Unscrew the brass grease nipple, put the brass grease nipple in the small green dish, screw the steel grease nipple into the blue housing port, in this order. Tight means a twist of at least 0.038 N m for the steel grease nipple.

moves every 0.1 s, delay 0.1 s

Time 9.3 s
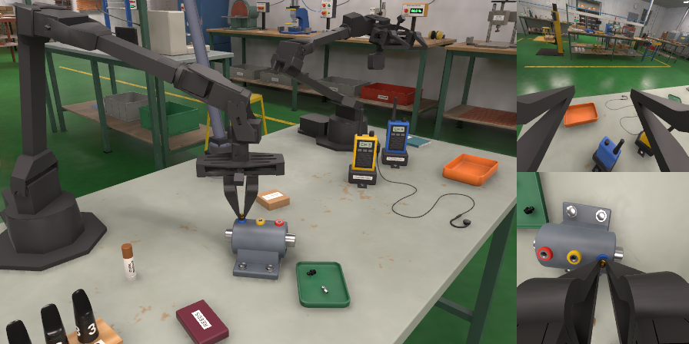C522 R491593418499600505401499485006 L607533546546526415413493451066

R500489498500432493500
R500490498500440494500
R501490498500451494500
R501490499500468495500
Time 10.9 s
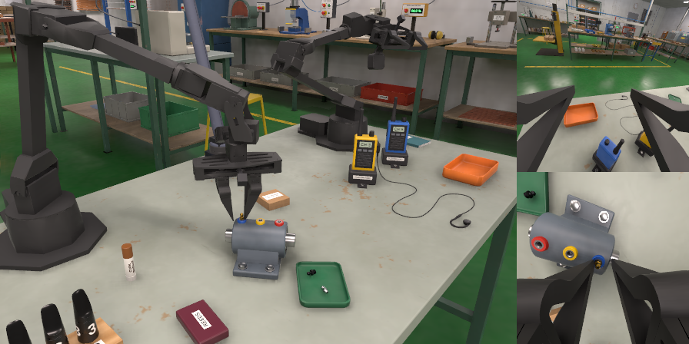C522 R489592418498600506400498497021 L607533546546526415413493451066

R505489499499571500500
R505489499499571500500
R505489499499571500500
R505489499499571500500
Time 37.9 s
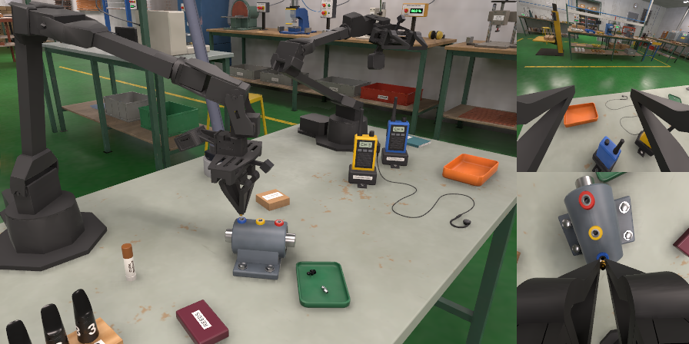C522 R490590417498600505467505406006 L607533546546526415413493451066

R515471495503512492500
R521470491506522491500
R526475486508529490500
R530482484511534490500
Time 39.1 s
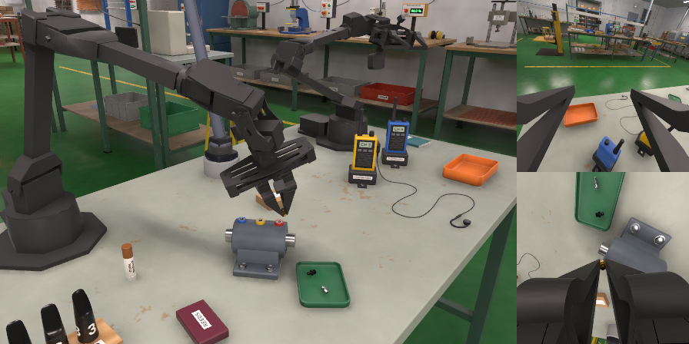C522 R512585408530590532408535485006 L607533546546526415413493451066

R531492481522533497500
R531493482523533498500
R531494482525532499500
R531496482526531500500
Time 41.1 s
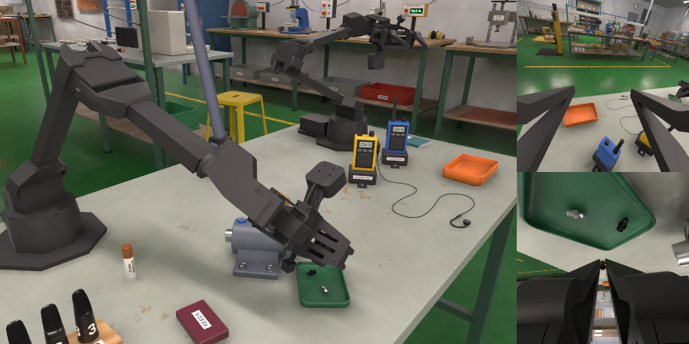C522 R532599399556564552433497575006 L607533546546526415413493451066

R500507495499501496500
R500510494499501496500
R500510493
R501508493
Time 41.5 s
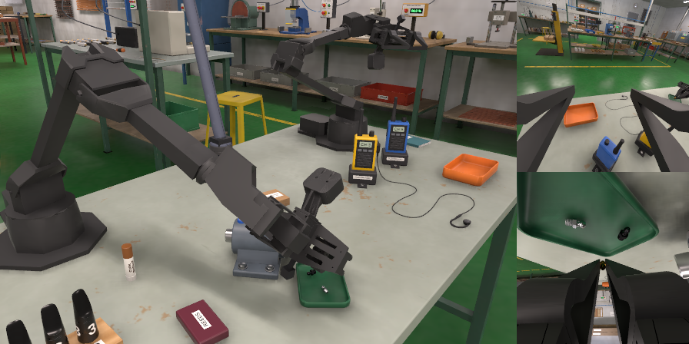C522 R531603399557563552433499574006 L607533546546526415413493451066

R501505494500502498500
R501501495
R501498496
hold
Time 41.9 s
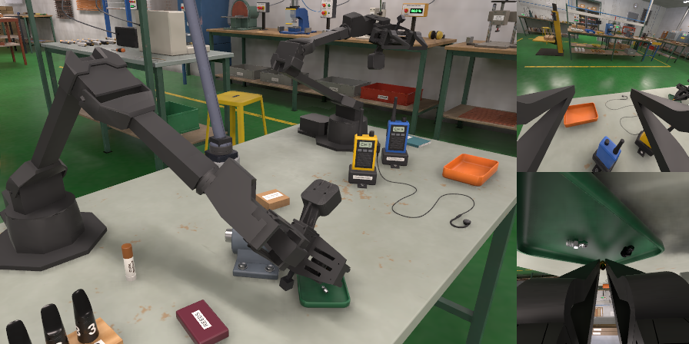C522 R531607398558563552434499575006 L607533546546526415413493451066

hold
hold
R501494496500501498510
R501494496500501498509
hold
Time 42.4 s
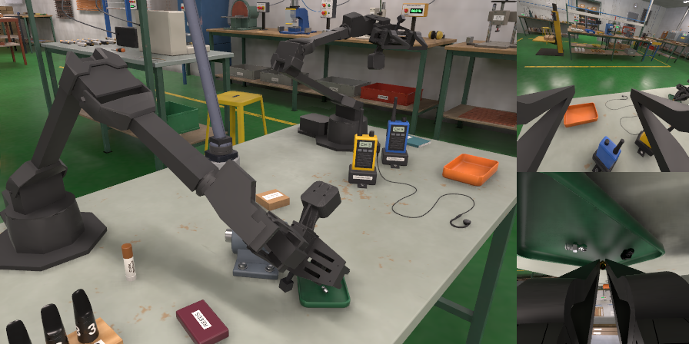C522 R531607398558563552434499575014 L607533546546526415413493451066

hold
hold
hold
R504481496493498498500
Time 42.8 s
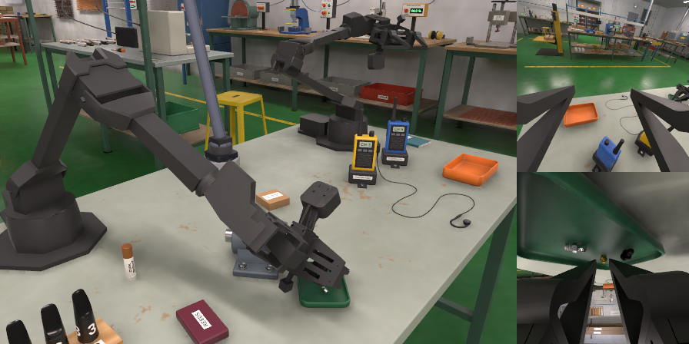C522 R531607398558563552434499575015 L607533546546526415413493451066

R505470496485494497500
R507460496474488497500
R508454499465481497500
R507457500459475498500
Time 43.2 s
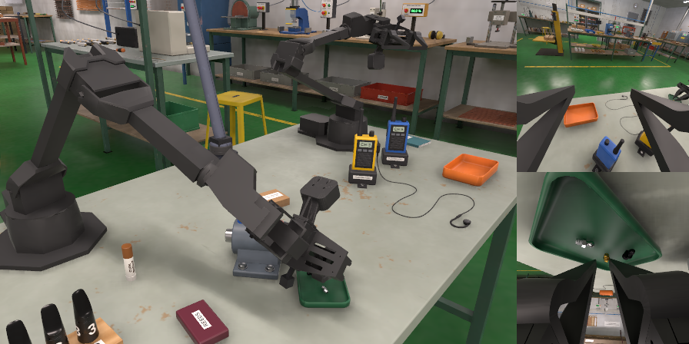C522 R530604397552573544426512567015 L607533546546526415413493451066

R504465499457472501500
R500476495458469505500
R498484493459467509500
R497489491461466512500
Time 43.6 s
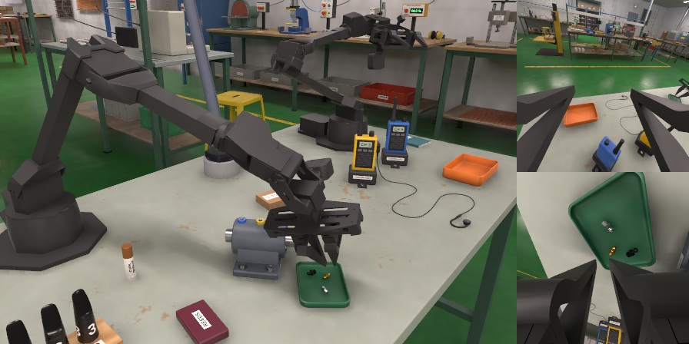C522 R529602396534591522408527529015 L607533546546526415413493451066

R497495490463466514500
R497499491467467516500
R498497491471469517500
R500496491476474515500
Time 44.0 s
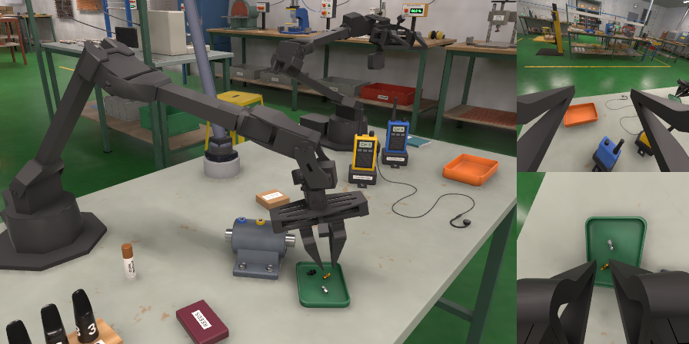C522 R526603393514599496402513485015 L607533546546526415413493451066

R501497492480478513500
R501502493486485509500
R501504496491490505500
R502502498495494502500
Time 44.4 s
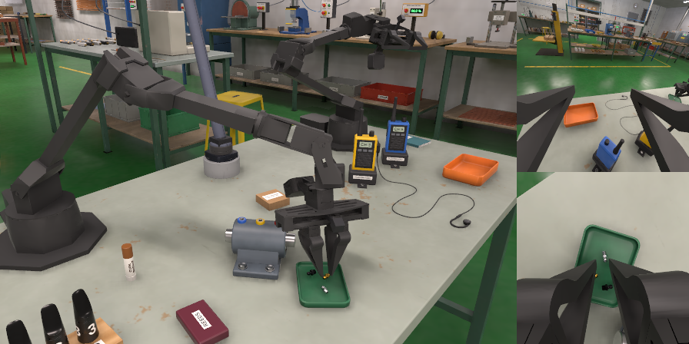C522 R525607391502598480406495465015 L607533546546526415413493451066

hold
hold
R504493501
hold
hold
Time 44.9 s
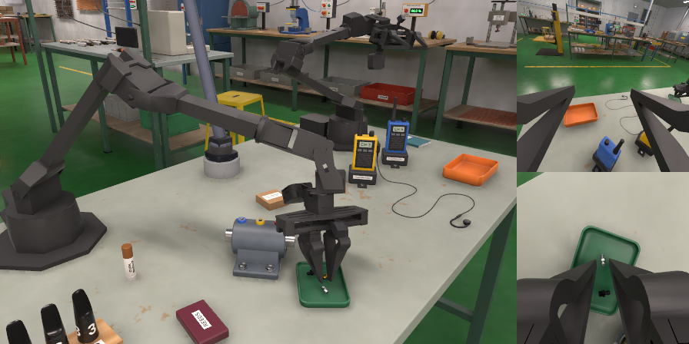C522 R525608391501598478407493463015 L607533546546526415413493451066

hold
R504494501499500498500
R503497500
R502501500
R501504499499501498500
R500505499
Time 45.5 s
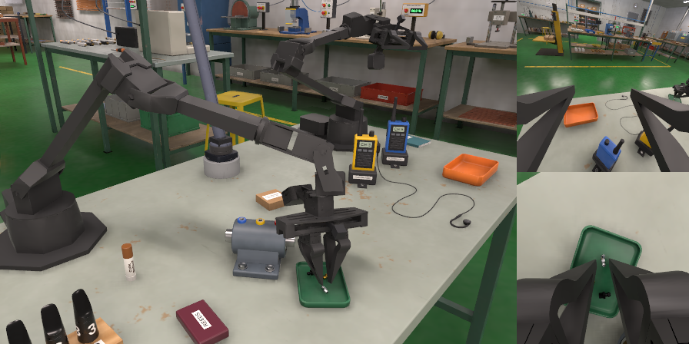C522 R525610390502598478407493464015 L607533546546526415413493451066

R501504499499501499500
R501501499
R502499499
hold
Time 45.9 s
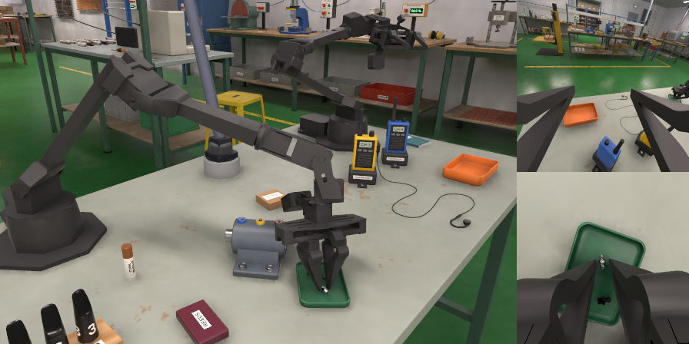C522 R525612390501597478407493464015 L607533546546526415413493451066

R502497499
hold
hold
R502497499500500499485
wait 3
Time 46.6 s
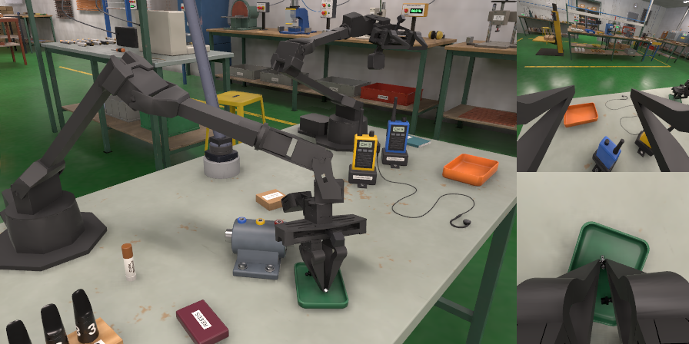C522 R525612390501597478407493464006 L607533546546526415413493451066

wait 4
R503488499499500498500
R505478499499500497500
R507468499499500495500
R509457499499499494500
R510449503500499492500
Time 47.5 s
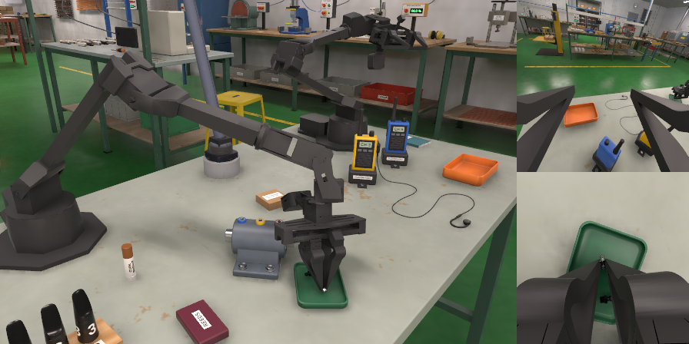C522 R524611390500598478407492465006 L607533546546526415413493451066

R507445509503500492500
R498447515512503491500
R488448520522506490500
R478451521531510490500
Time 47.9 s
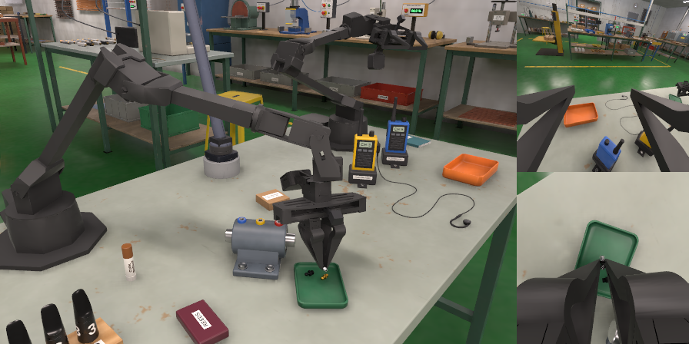C522 R523600396504599489406500466006 L607533546546526415413493451066

R471454517536513491500
R470456517538514491500
R472455519539513492500
R474454522539512492500
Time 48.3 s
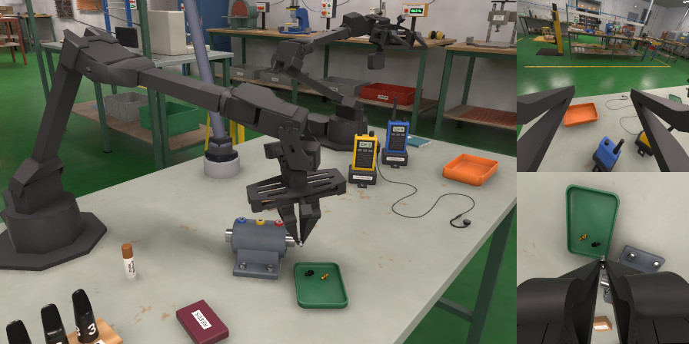C522 R513591402510595529403515483006 L607533546546526415413493451066

R475453522539511493500
R474454520539510494500
R473457519539509496500
R473461518540508497500
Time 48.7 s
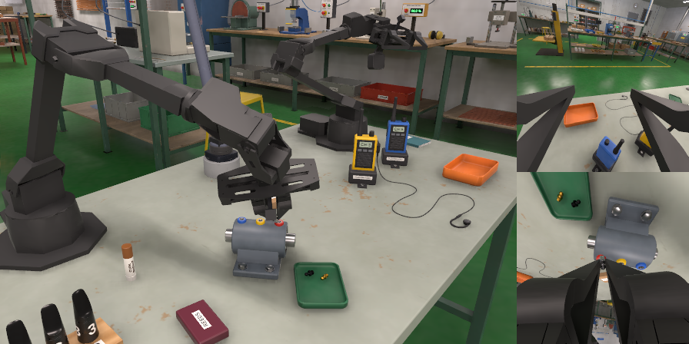C522 R505582408517574566402520503006 L607533546546526415413493451066

R473467517540508499500
R475475515538507500500
R478485512535506500500
R483498509529504500500
